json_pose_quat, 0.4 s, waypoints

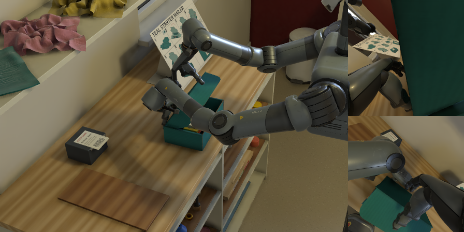R 592 -22 230, -40 0 -92, 92 0 -40, 90, tips 17 -7 124, 28 100 125, 6 100 125, -13 40 67. L 683 -7 56, 8 -13 -99, -9 99 -14, 79, tips 17 1 123, 28 -94 125, 6 -94 124, -13 -41 67. Base. Camera -26 1414 1248, 35 -72 -60, -92 -40 -5
{"right": {"position": [0.592, -0.022, 0.230], "rotation": [0.146, -0.691, -0.693, 0.145], "gripper": 0.090, "thumb": [0.017, -0.007, 0.124], "index": [0.028, 0.100, 0.125], "middle": [0.006, 0.100, 0.125], "ring": [-0.013, 0.040, 0.067]}, "left": {"position": [0.683, -0.007, 0.056], "rotation": [0.038, -0.047, 0.996, -0.068], "gripper": 0.079, "thumb": [0.017, 0.001, 0.123], "index": [0.028, -0.094, 0.125], "middle": [0.006, -0.094, 0.124], "ring": [-0.013, -0.041, 0.067]}, "base": [0.000, 0.000, 0.000]}

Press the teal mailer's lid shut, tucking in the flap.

{"right": {"position": [0.591, -0.022, 0.230], "rotation": [0.144, -0.690, -0.695, 0.139], "thumb": [0.017, -0.006, 0.123], "index": [0.029, 0.100, 0.125], "middle": [0.006, 0.100, 0.124]}, "left": {"position": [0.681, -0.008, 0.057], "index": [0.028, -0.095, 0.124], "middle": [0.006, -0.095, 0.124]}}
